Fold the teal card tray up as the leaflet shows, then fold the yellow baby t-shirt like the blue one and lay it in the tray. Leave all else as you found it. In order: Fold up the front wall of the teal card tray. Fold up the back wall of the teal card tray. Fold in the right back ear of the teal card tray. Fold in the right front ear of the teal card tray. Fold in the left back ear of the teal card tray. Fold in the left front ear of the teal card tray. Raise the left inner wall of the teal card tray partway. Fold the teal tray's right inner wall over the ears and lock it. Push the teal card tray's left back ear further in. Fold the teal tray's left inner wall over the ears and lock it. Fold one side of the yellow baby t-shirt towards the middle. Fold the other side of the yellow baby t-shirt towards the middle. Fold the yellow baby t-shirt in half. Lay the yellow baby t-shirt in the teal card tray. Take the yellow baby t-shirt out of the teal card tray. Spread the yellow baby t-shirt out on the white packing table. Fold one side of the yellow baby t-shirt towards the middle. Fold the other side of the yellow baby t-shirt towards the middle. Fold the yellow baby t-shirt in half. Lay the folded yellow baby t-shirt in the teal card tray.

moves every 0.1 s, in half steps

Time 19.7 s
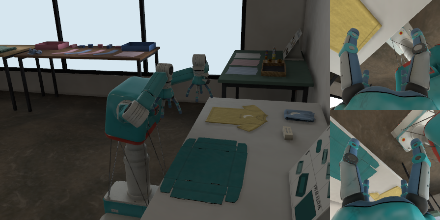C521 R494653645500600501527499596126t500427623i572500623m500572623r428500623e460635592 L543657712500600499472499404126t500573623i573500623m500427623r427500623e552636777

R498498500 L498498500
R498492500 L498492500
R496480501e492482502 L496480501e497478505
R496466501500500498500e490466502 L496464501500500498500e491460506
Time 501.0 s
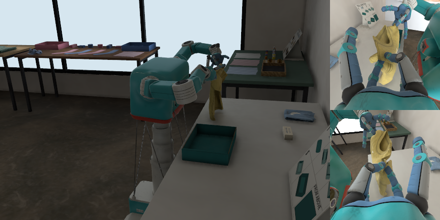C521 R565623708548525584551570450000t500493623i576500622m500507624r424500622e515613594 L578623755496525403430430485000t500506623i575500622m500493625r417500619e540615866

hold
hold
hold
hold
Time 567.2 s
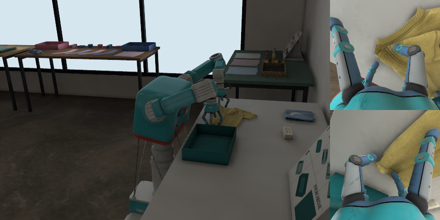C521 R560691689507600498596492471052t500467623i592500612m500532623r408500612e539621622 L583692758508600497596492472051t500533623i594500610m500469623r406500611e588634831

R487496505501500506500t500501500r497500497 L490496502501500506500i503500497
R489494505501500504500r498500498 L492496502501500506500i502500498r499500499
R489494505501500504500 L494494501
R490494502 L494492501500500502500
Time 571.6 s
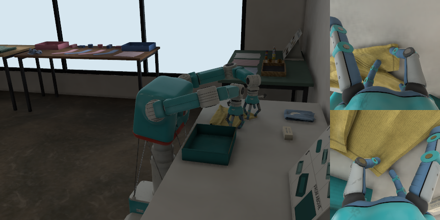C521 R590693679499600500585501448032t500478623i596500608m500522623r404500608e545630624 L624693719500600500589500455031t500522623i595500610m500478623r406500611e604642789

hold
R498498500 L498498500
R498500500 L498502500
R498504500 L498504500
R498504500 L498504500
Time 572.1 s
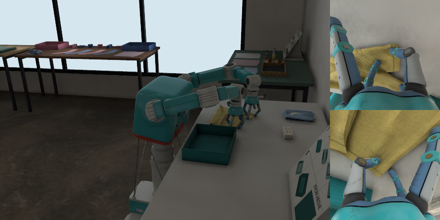C521 R590693679499600500585501448031t500478623i596500608m500522623r404500608e545630624 L624694719500600500589500455031t500522623i595500610m500478623r406500611e604642789

R498506500 L498506500
hold
hold
Rt500498501 Lm500498501
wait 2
R500504500t500498502 Lt500501501
Rt500497502
Lm500498501
R500504498500500498500
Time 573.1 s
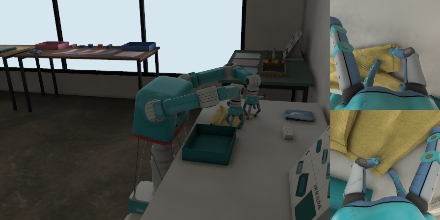C521 R590693679499600500585501448031t500478623i596500608m500523623r404500608e545630624 L624694719500600499589499455030t500522623i595500610m500478623r406500611e604642789

Lt500502501
Lm500497501
R498504500t500504501m500495500 Lt500496500m500504500
R496504501t500505500 L497506503t500495500
R494504501t500505500m500495500 L495506503t500495500
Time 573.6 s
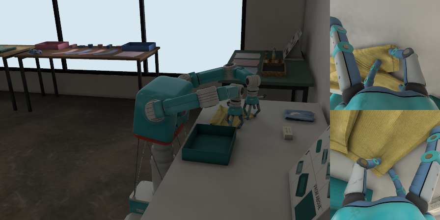C521 R590693680500600500585501448025t500482623i596500608m500520623r404500608e545630624 L623694719500600499589499455025t500519623i595500610m500480623r406500611e604642790

R496504501t500505500m500494500 L495504503t500496500m500504500
R497504503m500495500 L495504503t500496501m500503501
R495504503t500503501m500494500 L493504504t500497501m500503501
R495504503t500503501m500494500 L493506506t500496501m500504501
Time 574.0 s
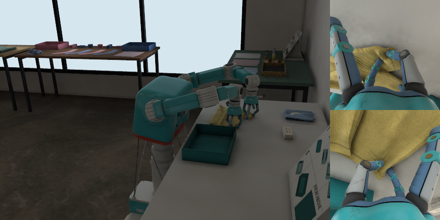C521 R589693680500600500585500448012t500488622i596500608m500514623r404500608e545630624 L622694720500600499589499455014t500513623i595500610m500485623r406500611e604642790

R494502501t500503501m500494500 L495506505t500496500m500504500
R494504501t500503501m500494500 L495506503t500496500m500504500
R497504503t500503501m500494500 L495504503t500496501m500504501
R495504503t500503501m500494500 L495504503t500497501m500503501
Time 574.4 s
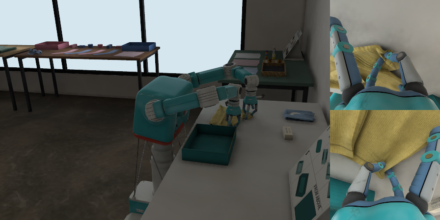C521 R588693681500600500585500448002t500493623i596500608m500508624r404500608e545630624 L621694720500600499589500455003t500507623i595500610m500490622r406500611e604642791

Rt500504500m500492501 L495506503t500496501m500504501
R494506501t500505500m500491500 L495506503t500499500m500505500
R494506501t500506497m500490494 Lt500500499m500506500
Rt500516491i497500502m500475486r504500503 Lt500493496i501500499m500508495
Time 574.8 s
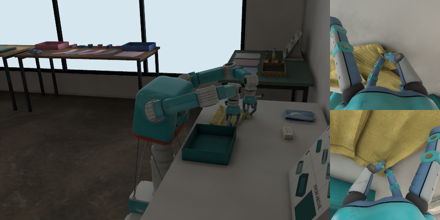C521 R588692681501600500585499447000t500493625i596500608m500507627r404500608e544629624 L621693721500600499589499455001t500507624i595500610m500492624r406500611e604642791

R496506501t500524483i495500504m500463474r505500504 L499506502t500484491i499500501m500519487r501500500
Rt500525481i495500504m500459470r505500504 Lt500476484i496500503m500528476r503500502
Ri495500504r505500504 Lt500475482i494500505m500531474r505500504
Rt500526481i495500504m500460469r505500504 Li494500504r504500503
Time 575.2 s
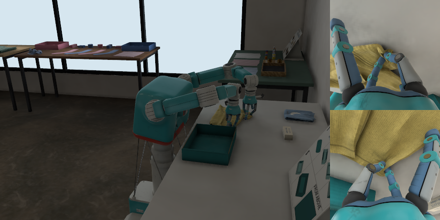C521 R588692681501600500585499447000t500493625i591500613m500505627r409500613e544629624 L621693721500600499589499455000t500506624i592500613m500493623r411500615e604642791

Ri494500504r506500504 Li495500504r503500502
Ri494500504r506500504 Li494500504
Ri494500503r506500504 Li494500504
R496502501i494500503r506500503 L499498502i496500502r499500499
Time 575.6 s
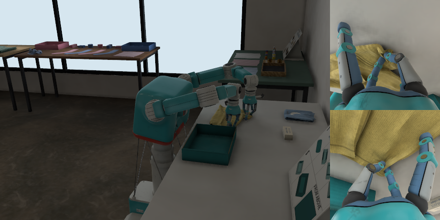C521 R588692681501600500585500447000t500492625i584500617m500505627r416500617e544629624 L621693721500600499589499455000t500506624i585500617m500493623r417500619e604642791

R496498501i495500503r506500503 L497490503i497500502
R496494501r506500503 L497480503i497500502
R496490501i497500502r505500502 L496474501i496500502r497500498
R496488501i496500502r504500502 L496472501i499500501
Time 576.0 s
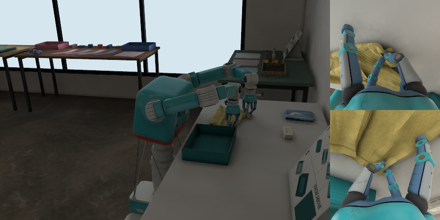C521 R587691681500600500585500448000t500492625i579500620m500505627r423500621e544629624 L620690721500600500589500455000t500506624i581500620m500493623r419500620e604641792

R499488502i496500502 L495472503i499500500
R497488503 L493470504
R495488503 L489470505i501500499
R494488501 L485470508i499500500
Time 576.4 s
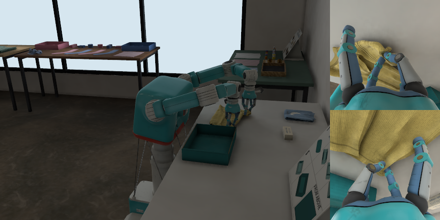C521 R587689682500600500585500448000t500492625i576500622m500505627r425500622e544628624 L619685722500600500589500455000t500506624i580500620m500493623r418500620e603638792

R494488501 L484468510i497500501
R493488504 L480470509
R491490504 L478474510i497500501
R491492504 L478478512i498500501
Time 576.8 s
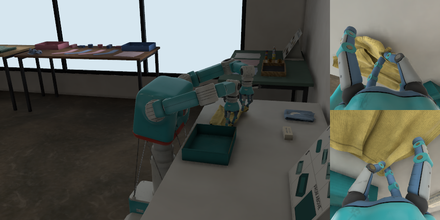C521 R585687682500600500585500448000t500492625i576500622m500505627r425500622e543626624 L615679724500600500589500455000t500506624i577500621m500493623r418500620e602635795

R491494504 L478482512
R491494504 L476484512
R491494504 L474486513
R489494507 L472488513
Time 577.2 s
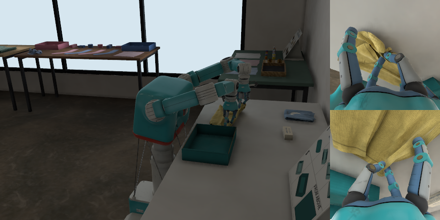C521 R584687683500600500585500448000t500492625i576500622m500505627r425500622e543626624 L611676726500600500589500455000t500506624i576500622m500493623r418500619e601633797

R487494507 L470492514
R491496504 L478494512
hold
hold
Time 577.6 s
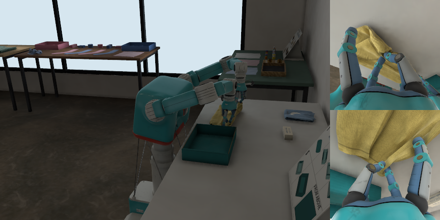C521 R582686684500600500585500448000t500492625i576500622m500505627r425500622e542625624 L606675728500600500589500455000t500506624i575500622m500493623r418500619e600632800

R498498500
L498498500
hold
hold
L498498500
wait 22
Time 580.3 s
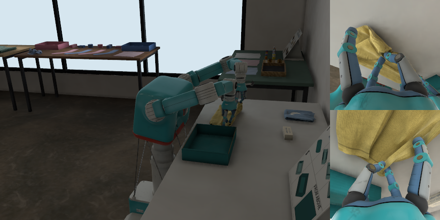C521 R582686684500600500585500448000t500492625i576500622m500505627r425500622e542625624 L606675728500600500589500455000t500506624i575500622m500493623r417500619e600632800

R494498501 L487502505
R489498505 L476506512
R487498507 L475506515
R487500505 L474506513
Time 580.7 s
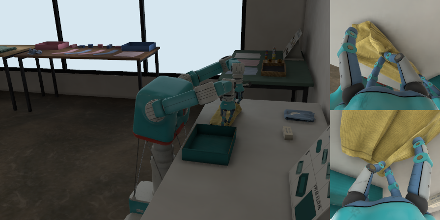C521 R580687685500600500585500448000t500492625i576500622m500505627r425500622e542625624 L602677730500600500589500455000t500506624i575500622m500493623r417500619e600632802

R489500505 L476508510
R491500504 L478510510
R491500504 L480510511
R491502504 L482510511
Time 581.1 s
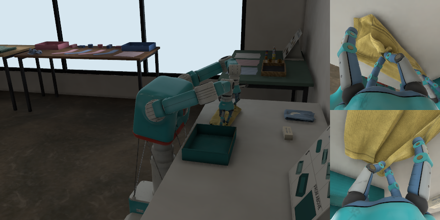C521 R578687686500600500585500448000t500492625i576500622m500505627r425500622e542625624 L598680733500600500589500455000t500506624i575500622m500493623r417500619e600633804

R491502504 L484512508
R491502504 L484512508
R493502504 L485514508
R493502504 L485514506
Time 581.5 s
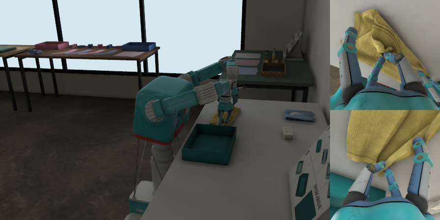C521 R577688686500600500585500448000t500492625i576500622m500505627r425500622e542625624 L595683734500600500589500455000t500506624i575500622m500493623r417500619e600634806

R493502504 L487516505
R494502501 L489514507
R496500501 L493508504
L496502501
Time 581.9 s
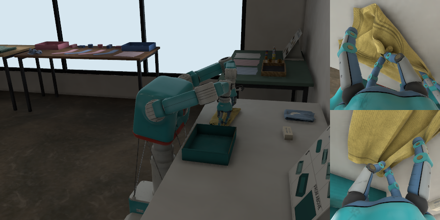C521 R576689687500600500585500448000t500492625i576500622m500505627r425500622e542625624 L593686735500600500589500455000t500506624i575500622m500493623r417500619e600635807

hold
hold
R495498503t500526481 L495498503t500476483m500530475r498500498
R491498504t500517487i505500498m500473480r494500497 L491500504t500485489i505500497m500521484r496500497
R489498505t500499495i514500492m500497493r488500494 L487500505t500502496i512500494m500501495r494500496
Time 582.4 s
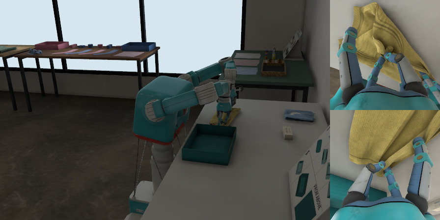C521 R576689687500600500585500448000t500492625i576500622m500505627r425500622e542625624 L593686735500600500589500455000t500506624i576500622m500493623r417500619e600636807

R487498505t500487498i515500490m500518498r482500489 L485500508t500515499i516500491m500486499r489500492
R487498507t500485499i514500490m500519496 L485500508t500517501i513500491m500484501e496492507
R485498508t500486501m500520498r490500492e497490503 L484500508t500515502i510500492m500484503r494500495
R484500508t500495500m500510499 L482500509t500506501m500492502r497500497
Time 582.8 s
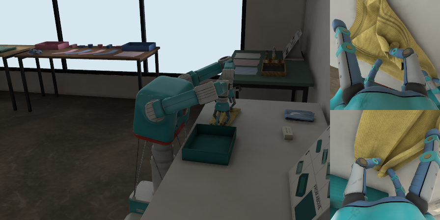C521 R573689688500600500585500448028t500478623i593500611m500519622r407500611e542624624 L589687737500600500589500455029t500522623i592500613m500480623r408500613e599634809

R482500509i503500498m500503501 L480500509t500501500m500498500r497500497
R480500511t500501500i502500498m500500501 L478502512t500499500
R478498512 L478500512
R478498510 L476500512
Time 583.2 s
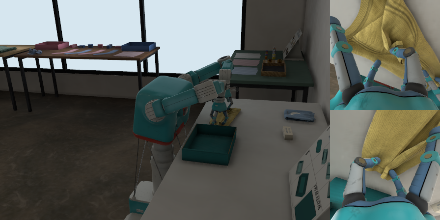C521 R569690690500600500585500448032t500477623i595500609m500523623r404500609e542623625 L585688739500600500589500455032t500523623i596500609m500478623r410500613e598634810

R478498510t500502500m500496499 L476500512
R480496509t500505498i499500501m500491496r503500503 L478498512
R480496511t500507497i497500503m500488495r505500504 L478496512
R482496511t500504499i495500504m500494498r505500504 L478496510
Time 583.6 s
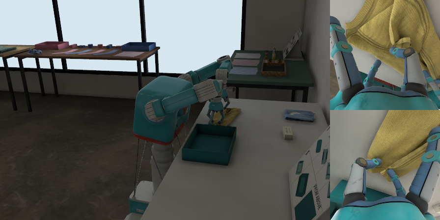C521 R565690692500600500585500448020t500482621i595500609m500516620r406500610e542622625 L581688741500600500589500455032t500523623i596500608m500478623r410500613e598634812

R484494508t500500501i495500504m500500501r505500504 L478496510
R485494506i495500504r505500504 L482494509
R489492505m500503502r505500504 L485492506
R493484504r502500501 L491486504
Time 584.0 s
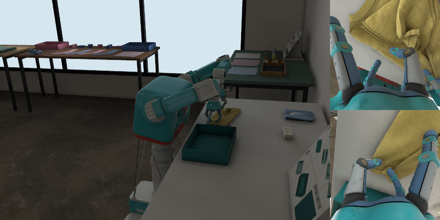C521 R562689694500600500585500448020t500482622i589500614m500515621r412500615e542621626 L577687743500600500589500455032t500523623i596500608m500478623r410500613e597633813

R495474503r499500499 L495478503
R499464502t500499501i501500499m500501501r497500498 L496468501
R498458500t500495501i508500494m500506501r491500493 L498462500
R501458496m500506501 L501460504
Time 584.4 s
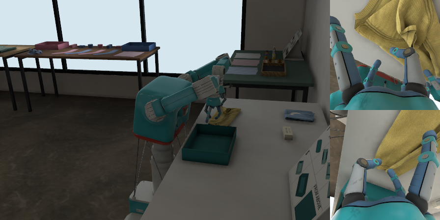C521 R562683694500600500585500448024t500481623i591500613m500518622r409500613e540618626 L576681743500600500589500455032t500523623i596500608m500478623r410500613e596630813

R502458491e484482494 L505462505
R506458484e481482490 L512460507
R509456477 L517458510
R511454470 L524458513
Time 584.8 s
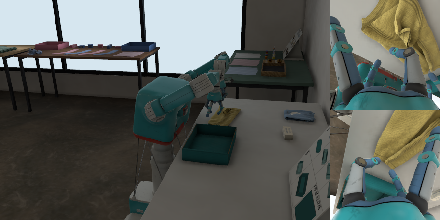C521 R563675691500600500585500448032t500477623i596500608m500522623r404500609e536615624 L578674745500600500589500455032t500523623i596500608m500478623r410500613e594628815

R513456468 L524460513
R507472480 L517474508
R502488493 L505490505
hold
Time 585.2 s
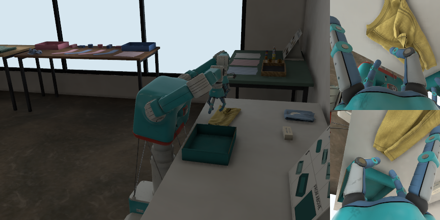C521 R565668686500600500585500448032t500477623i597500608m500522623r404500609e534614621 L582668747500600500589500455032t500523623i596500608m500478623r410500613e593627818

hold
R496496493500506500500 L515512484507500511500
R494496485500512500500 L531526467512500522500
R494496475500520500500 L540532461515500527500e531524443
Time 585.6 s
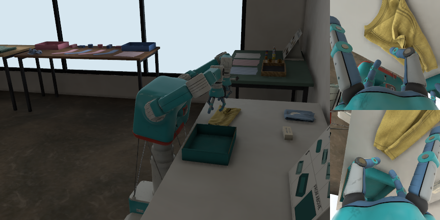C521 R564668685500600500583500444032t500477623i597500608m500522623r404500609e533614620 L586671743492600504589509455032t500523623i596500608m500478623r410500613e596629812

R490492469500524500500 L540530463513500528500e527524442
R488490468500526500500 L538530464513500528500
R489492466500528500500 L536532464513498526500
R491492465500528500500 L523532478508500515500
